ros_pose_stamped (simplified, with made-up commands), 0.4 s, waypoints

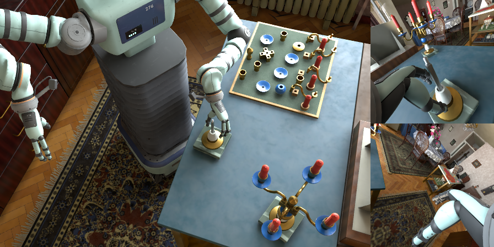R 365 -469 392, 0 0 -100, 91 -42 0, 81, tips 13 -10 103, 18 89 104, 3 90 105. L 483 31 89, 9 -39 -92, -98 -21 -1, 57, tips 12 -4 105, 20 -74 106, 6 -74 106. Base. Camera 986 -366 1258, -44 24 -87, 57 82 -6
right_pose: {position: {x: 0.3652, y: -0.4689, z: 0.3921}, orientation: {x: -0.842, y: -0.540, z: -0.002, w: 0.001}}
right_gripper: {position: 0.0806}
right_thumb: {thumb_x: 0.0126, thumb_y: -0.0103, thumb_z: 0.1033}
right_index: {index_x: 0.0178, index_y: 0.0890, index_z: 0.1043}
right_middle: {middle_x: 0.0034, middle_y: 0.0896, middle_z: 0.1053}
left_pose: {position: {x: 0.4833, y: 0.0310, z: 0.0893}, orientation: {x: 0.762, y: -0.615, z: 0.161, w: 0.123}}
left_gripper: {position: 0.0569}
left_thumb: {thumb_x: 0.0123, thumb_y: -0.0041, thumb_z: 0.1047}
left_index: {index_x: 0.0205, index_y: -0.0735, index_z: 0.1056}
left_middle: {middle_x: 0.0059, middle_y: -0.0737, middle_z: 0.1057}
base: {forward: 0.0000, left: 0.0000, turn_left: 0.000}

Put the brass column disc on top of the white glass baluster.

right_pose: {position: {x: 0.3652, y: -0.4689, z: 0.3921}, orientation: {x: -0.842, y: -0.540, z: -0.002, w: 0.000}}
left_pose: {position: {x: 0.4806, y: 0.0399, z: 0.1105}, orientation: {x: 0.762, y: -0.615, z: 0.160, w: 0.123}}
left_gripper: {position: 0.0571}
left_thumb: {thumb_x: 0.0124, thumb_y: -0.0037, thumb_z: 0.1047}
left_index: {index_x: 0.0204, index_y: -0.0733, index_z: 0.1056}
left_middle: {middle_x: 0.0058, middle_y: -0.0739, middle_z: 0.1057}
base: {forward: -0.0001, left: 0.0001, turn_left: 0.000}
